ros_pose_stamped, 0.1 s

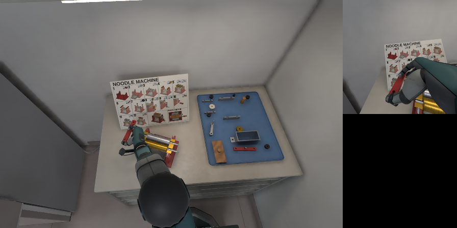R 296 -547 194, 66 -36 -66, -38 -92 12, 43, tips 18 7 124, 15 83 125, 6 45 62. Base. Camera 122 -140 1012, -5 -53 -85, -100 9 0
pose: {position: {x: 0.2959, y: -0.5472, z: 0.1942}, orientation: {x: 0.899, y: -0.152, z: 0.389, w: 0.133}}
gripper: {position: 0.0427}
thumb: {thumb_x: 0.0178, thumb_y: 0.0066, thumb_z: 0.1243}
index: {index_x: 0.0147, index_y: 0.0834, index_z: 0.1253}
middle: {middle_x: 0.0063, middle_y: 0.0452, middle_z: 0.0622}
base: {forward: 0.0000, left: 0.0000, turn_left: 0.000}

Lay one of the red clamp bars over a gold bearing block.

pose: {position: {x: 0.2953, y: -0.5468, z: 0.1951}, orientation: {x: 0.899, y: -0.150, z: 0.391, w: 0.132}}
gripper: {position: 0.0274}
thumb: {thumb_x: 0.0181, thumb_y: 0.0206, thumb_z: 0.1234}
index: {index_x: 0.0153, index_y: 0.0693, index_z: 0.1244}
middle: {middle_x: 0.0064, middle_y: 0.0452, middle_z: 0.0621}
base: {forward: -0.0381, left: 0.0000, turn_left: 0.000}
